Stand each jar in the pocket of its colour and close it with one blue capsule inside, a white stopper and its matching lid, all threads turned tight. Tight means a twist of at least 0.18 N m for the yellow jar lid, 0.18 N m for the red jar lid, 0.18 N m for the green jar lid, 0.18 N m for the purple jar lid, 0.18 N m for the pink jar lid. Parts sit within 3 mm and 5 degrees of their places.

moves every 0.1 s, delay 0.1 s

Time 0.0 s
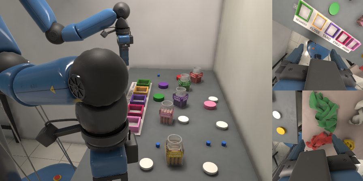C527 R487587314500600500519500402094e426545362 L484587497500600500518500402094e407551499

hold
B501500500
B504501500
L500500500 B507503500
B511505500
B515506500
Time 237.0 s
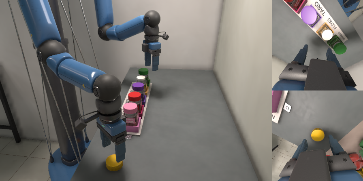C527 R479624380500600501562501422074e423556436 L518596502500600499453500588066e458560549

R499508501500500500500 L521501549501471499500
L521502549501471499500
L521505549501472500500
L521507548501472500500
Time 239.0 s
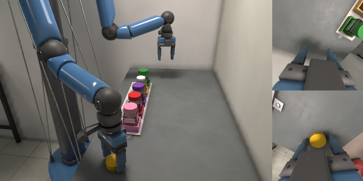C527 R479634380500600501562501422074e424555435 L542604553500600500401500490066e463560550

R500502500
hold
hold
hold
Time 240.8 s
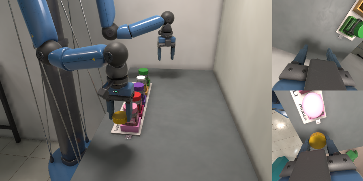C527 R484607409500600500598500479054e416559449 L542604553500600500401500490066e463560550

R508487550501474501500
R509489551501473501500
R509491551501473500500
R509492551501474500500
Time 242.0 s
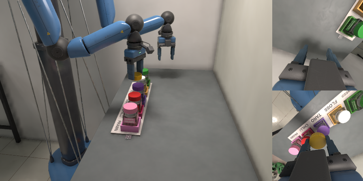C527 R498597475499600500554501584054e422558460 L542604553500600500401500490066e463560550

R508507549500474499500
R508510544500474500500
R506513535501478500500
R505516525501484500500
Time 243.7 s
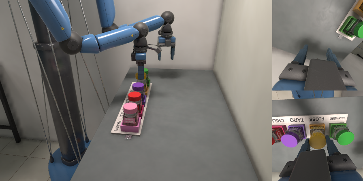C527 R504610502500600500502500600054e431555469 L542604553500600500401500490066e463560550

R500506500
hold
hold
hold
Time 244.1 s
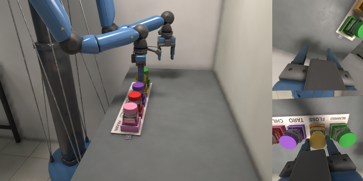C527 R504612502500600500502500600054e431555469 L542604553500600500401500490066e463560550

R500501500500515500500
R500501500500532500500
R499501499500543500500
R499501499500548500500
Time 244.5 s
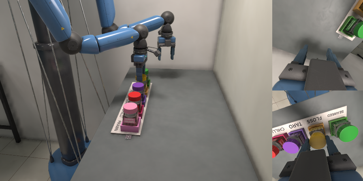C527 R504612502500600500532500595054e431555469 L542604553500600500401500490066e463560550

R500501500500551500500
R500501500500552500500
R500501500500552500500
R500501500500551500500
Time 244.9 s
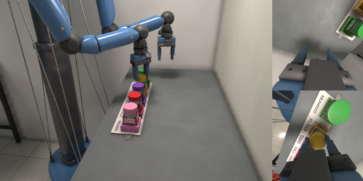C527 R504612502500600500589500546054e431555469 L542604553500600500401500490066e463560550

R500501500500551500500
R499501500500551499500
R499501500500552499500
R500501500500551500500
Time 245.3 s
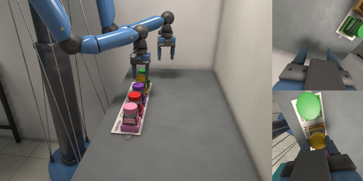C527 R504612502500600500596500471054e431555469 L542604553500600500401500490066e463560550

R500501500500551500500
R500501500500551500500
R500501500500551500500
R500501500500552500500
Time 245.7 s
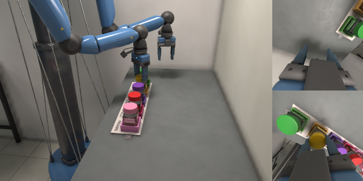C527 R504612502500600500548500412054e431555469 L542604553500600500401500490066e463560550

R500501500500552500500
R500501500500551500500
R499501500500551500500
R499501500500551500500
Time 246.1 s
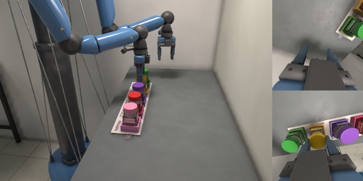C527 R504612502500600500473500404054e431555469 L542604553500600500401500490066e463560550

R500501500500551501500
R500501500500551501500
R499501500500551500500
R499501500500551500500
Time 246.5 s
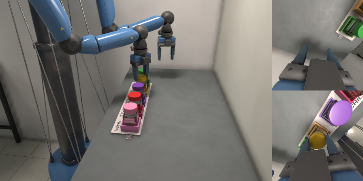C527 R504612502500600500413500451054e431555469 L542604553500600500401500490066e463560550

R500501500500551501500
R500501500500551501500
R499501500500551500500
R499501500500550500500
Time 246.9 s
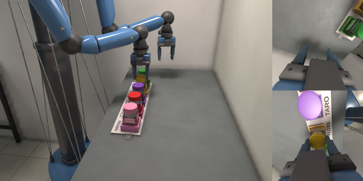C527 R504612502500600500403500525054e431555469 L542604553500600500401500490066e463560550

R500501500501543501500
R500501500501533501510
R499501500500518500500
R499501500500506500500
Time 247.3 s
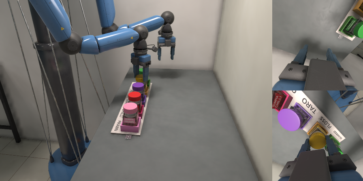C527 R504613502500600500433500574054e431555469 L542604553500600500401500490066e463560550

hold
R500500500
hold
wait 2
R500499500500484500500
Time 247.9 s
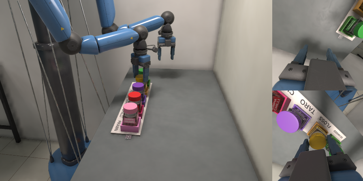C527 R504613502500600500434500575064e431555469 L542604553500600500401500490066e463560550

R500499500500468500500
R500499500500457500500
R500499500500451500500
R500500500500449500500
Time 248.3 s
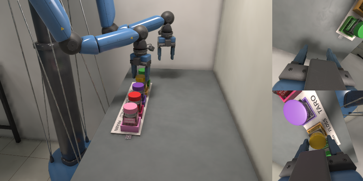C527 R504613502500600500410500543064e431555469 L542604553500600500401500490066e463560550

R500500500500449500500
R500500500500449500500
R500499500500449500500
R499500500500449500500
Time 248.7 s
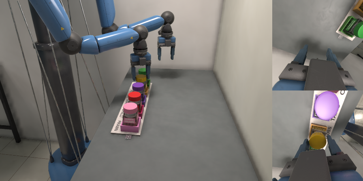C527 R504613502500600500405500467064e431555469 L542604553500600500401500490066e463560550

R499500500500449500500
R500500500500449500500
R500499500500448500500
R500499500500448500500
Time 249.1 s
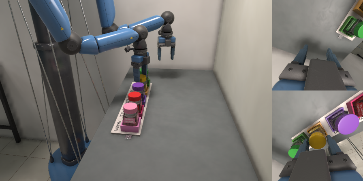C527 R504613502500600500455500411064e431555469 L542604553500600500401500490066e463560550

R500500500500450500500
R500500500500458500500
R500500500500468500500
R500499500500482500500
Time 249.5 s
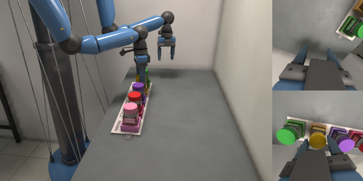C527 R504613502500600500526500403064e431555469 L542604553500600500401500490066e463560550

R500499500500494500500
R500500500500499500500
R500500500500500500476
hold
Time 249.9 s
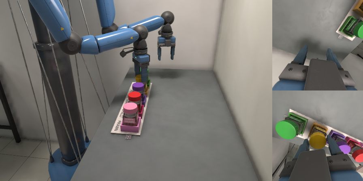C527 R504612502500600500542500409064e431555469 L542604553500600500401500490066e463560550

hold
hold
hold
hold
R500500500500515500500
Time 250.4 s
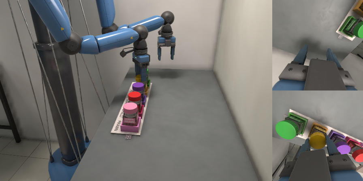C527 R504612502500600500542500409054e431555469 L542604553500600500401500490066e463560550

R500500500500530500500
R499501500500540500500
R499501500500545500500
R500501500500547500500
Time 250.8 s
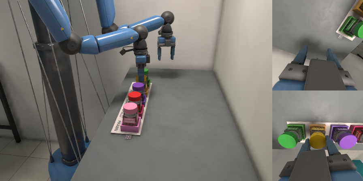C527 R504612502500600500495500400054e431555469 L542604553500600500401500490066e463560550

R500501500500548501500
R499501500500548501500
R499501500500548500500
R499501500500548500500
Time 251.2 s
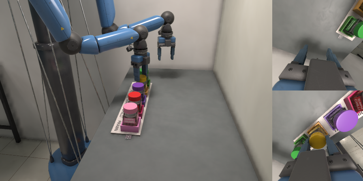C527 R504613502500600500430500428054e431555469 L542604553500600500401500490066e463560550

R500501500500549501500
R500501500500548501500
R499501500500546500500
R499502500500539500500
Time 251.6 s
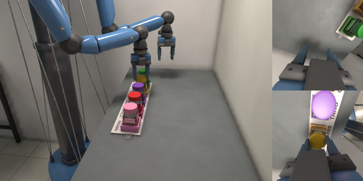C527 R504613502500600500400500493054e431555469 L542604553500600500401500490066e463560550

R499501500500530500500
R499501500500521500500
R500501500501515501500
R500501500501509501500
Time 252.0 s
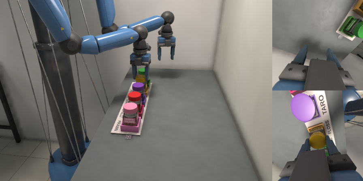C527 R504613502500600500406500533054e431555469 L542604553500600500401500490066e463560550

R499501500500505500500
R499501500500504500500
R499501500500504500500
R499501500501504500500
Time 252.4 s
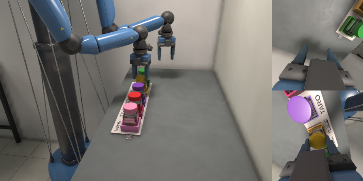C527 R504613502500600500409500541054e431555469 L542604553500600500401500490066e463560550

R500501500501504500500
R500500500500499500500
hold
hold
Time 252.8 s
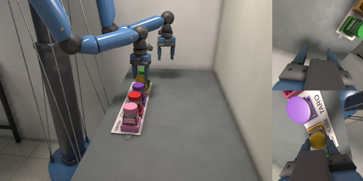C527 R504613502500600500409500542054e431555469 L542604553500600500401500490066e463560550

hold
hold
R500500500500500500512
hold
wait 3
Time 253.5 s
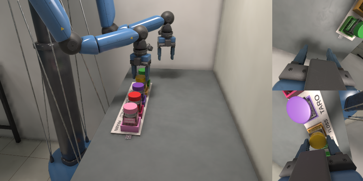C527 R504613502500600500409500542066e431555469 L542604553500600500401500490066e463560550

hold
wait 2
R500491500
R497482499500499500500
R486478494500496500500
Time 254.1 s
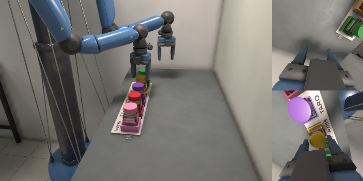C527 R504610502500600500409500542066e431555469 L542604553500600500401500490066e463560550

R473479489500493500500
R461485484500489501500
R454491480500487501500
R455498481500486500500
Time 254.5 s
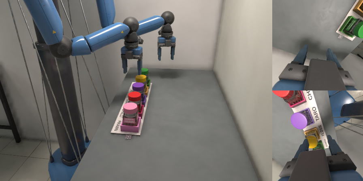C527 R491602497500600500404500529066e422558465 L542604553500600500401500490066e463560550

R462502484499486500500
R474504489499488501500
R485505494500491501500
R493503497500495500500
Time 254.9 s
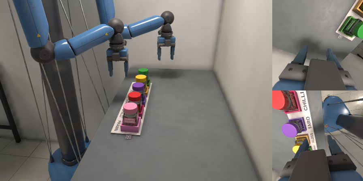C527 R476603492500600500401500511066e406560458 L542604552500600500401500490066e463560550

R498501499
hold
hold
hold
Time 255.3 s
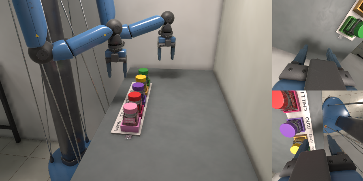C527 R475604491500600500400500508066e404560457 L542604553500600500401500490066e463560550

hold
hold
hold
hold
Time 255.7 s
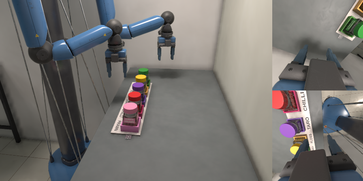C527 R475604491500600500400500508066e404560457 L542604553500600500401500490066e463560550

hold
hold
hold
hold
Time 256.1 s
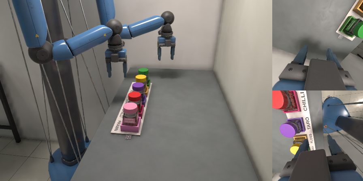C527 R475604491500600500400500508066e404560457 L542604553500600500401500490066e463560550

done
